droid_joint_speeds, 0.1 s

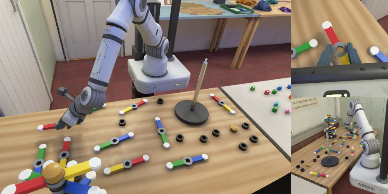R joints 44 41 100 -68 46 -56, 394 -527 948, -29 -64 -71, -90 43 -1, 35. Torso joints 520. Base. Camera 983 -379 1522, -73 26 -63, 30 95 5

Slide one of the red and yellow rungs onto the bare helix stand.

[-0.27, -0.51, 0.54, 0.03, 0.08, 0.12, 0.73, 0.001, 0.000, 0.000, 0.00]
